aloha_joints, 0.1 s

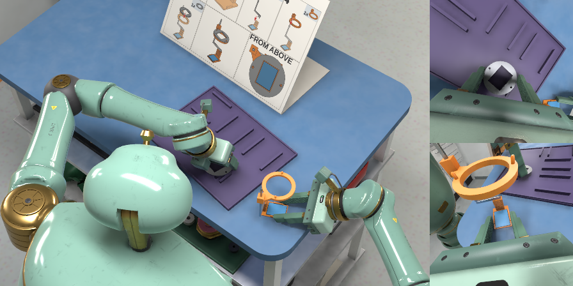R joints 67 51 -62 104 -79 76 -90, 458 -102 15, -21 84 -50, 97 24 0, 37. L joints 98 32 -87 121 -150 106 60, 498 82 25, 39 -7 -92, 8 -99 11, 70. Torso joints 230. Base. Camera -300 -412 1363, 50 32 -80, 50 -87 -3
[1.714, 0.561, -1.520, 2.107, -2.617, 1.851, 1.054, 0.64, 1.170, 0.891, -1.084, 1.813, -1.370, 1.319, -1.575, 0.34, 0.230, 0.000, 0.000, 0.000]

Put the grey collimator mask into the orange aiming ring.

[1.725, 0.566, -1.501, 2.109, -2.596, 1.856, 1.048, 0.54, 1.170, 0.891, -1.083, 1.814, -1.370, 1.319, -1.575, 0.23, 0.229, 0.000, 0.000, 0.000]
